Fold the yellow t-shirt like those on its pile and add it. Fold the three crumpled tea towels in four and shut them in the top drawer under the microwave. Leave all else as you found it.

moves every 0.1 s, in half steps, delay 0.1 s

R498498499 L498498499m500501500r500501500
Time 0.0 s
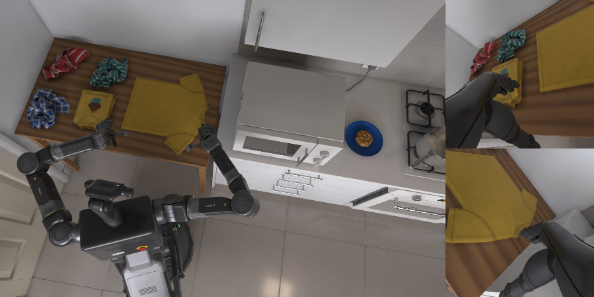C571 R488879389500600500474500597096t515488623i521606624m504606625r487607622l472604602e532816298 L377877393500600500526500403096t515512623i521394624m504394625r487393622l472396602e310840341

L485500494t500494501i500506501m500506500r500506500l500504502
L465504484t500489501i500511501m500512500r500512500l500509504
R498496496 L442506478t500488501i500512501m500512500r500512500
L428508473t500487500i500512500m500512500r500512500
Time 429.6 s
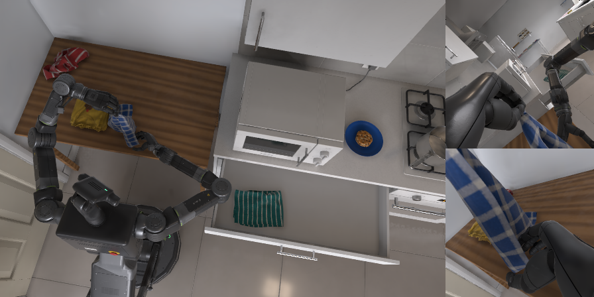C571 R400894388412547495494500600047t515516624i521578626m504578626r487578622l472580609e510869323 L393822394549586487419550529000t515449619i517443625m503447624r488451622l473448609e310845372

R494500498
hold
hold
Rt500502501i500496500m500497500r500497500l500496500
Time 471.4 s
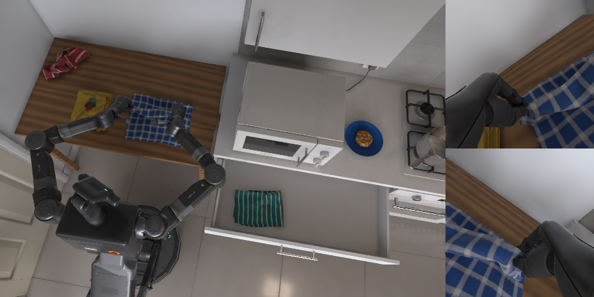C571 R450894431491596527509474596000t514543624i521551626m503548626r487547622l472549609e503849333 L389893436516596523480526406000t516453624i522447626m507452625r488453621l472451609e303855369

R492514457488498499500e507494490 L493518455489502502500e486498495
R491514459490498500500e507494490 L493518458489502502500
R493514462490500500500e506496492 L494516464490500503500
R493514465490500500500 L494516464490500503500
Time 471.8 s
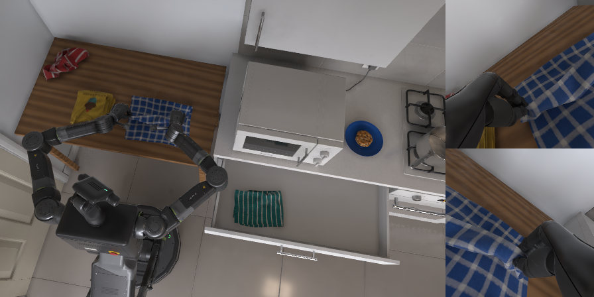C571 R448897422491598519508482598000t514543624i522551626m503548626r487547622l472549609e506848331 L388897427514598516478518404000t516453624i522447626m507452625r488453621l472451609e300855368

R494514468492500501500 L495516466490502503500
R494512471492498501500 L495514469493502502500
R496508475493498500500 L496512475493500502500
R496504485 L497506483
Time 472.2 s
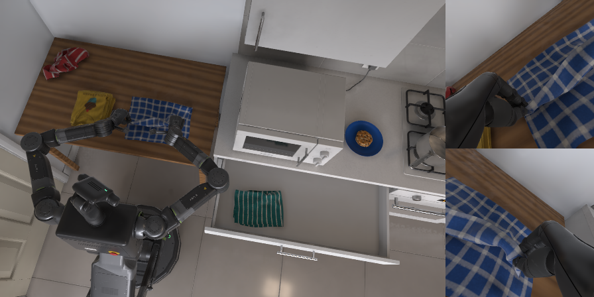C571 R447901415490599513508488599000t514544624i522551626m503548626r487547622l472549609e507848329 L387901420513599510477512403000t516453624i522447627m507452625r488453621l472451609e299856367

R498500493
hold
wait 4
L501498498
hold
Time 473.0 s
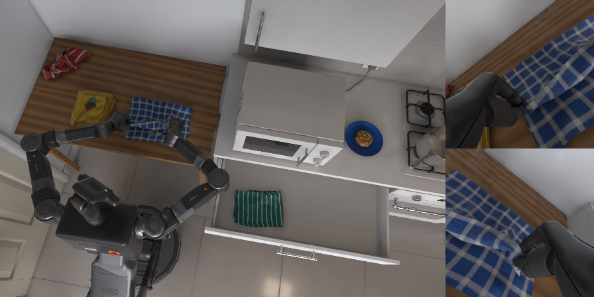C571 R447901413490599511507490599000t514544624i522551626m503548626r487547622l472549609e507848329 L387902418512599508478510403000t516453624i522447627m507451625r488453621l472451609e299856367

hold
hold
R500500493504502501500 L498500493506500499500
R502504484510502500500 L498504486510500497500
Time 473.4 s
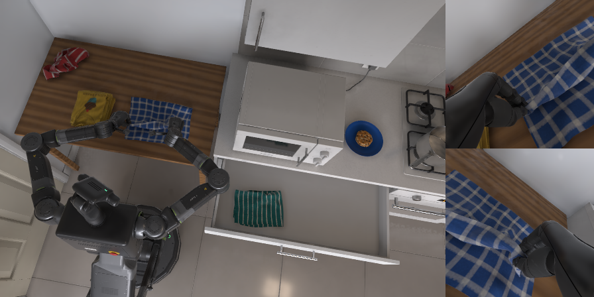C571 R447901413490599511507489599000t514544624i522551626m503548626r487547622l472549609e507848329 L387902418512599508478511403000t516453624i522447627m507451625r488453621l472451609e299856367

R504508478514502498500 L495508479512500497500
R505510476517502497500 L495510476515498496500
R503512475518502499500 L496512475518498496500
R503514472520502500500 L497514473521498495500
